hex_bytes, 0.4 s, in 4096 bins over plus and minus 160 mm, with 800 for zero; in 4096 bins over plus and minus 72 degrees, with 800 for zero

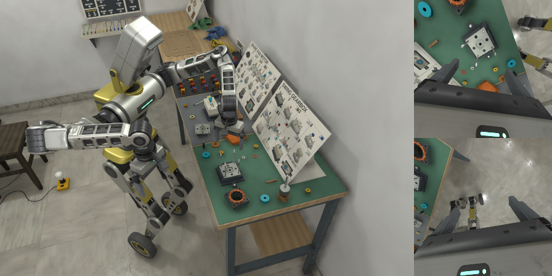R -217 762 643, 0 100 0, -50 0 -86, 110. L 52 879 935, 0 100 1, -87 -1 49, 103. Base. Camera 1055, -3 67 74, 100 5 0

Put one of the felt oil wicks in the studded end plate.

80080080080080080000039BA8F83E8077F97B8103800800800
